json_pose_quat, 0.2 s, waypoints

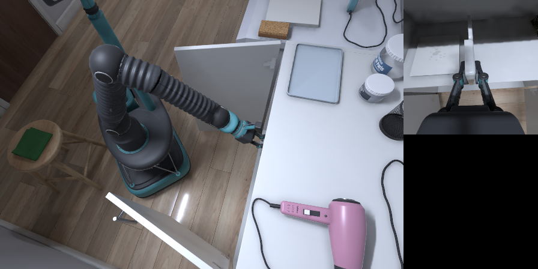R 486 500 594, 60 56 -56, 68 -73 0, 14. Camera 716 209 1442, -43 10 -90, 46 88 -12
{"arm": {"position": [0.486, 0.500, 0.594], "rotation": [0.172, -0.823, -0.324, -0.434], "gripper": 0.014}}

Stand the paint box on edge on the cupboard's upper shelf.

{"arm": {"position": [0.507, 0.521, 0.589], "rotation": [0.173, -0.822, -0.323, -0.436], "gripper": 0.000}}
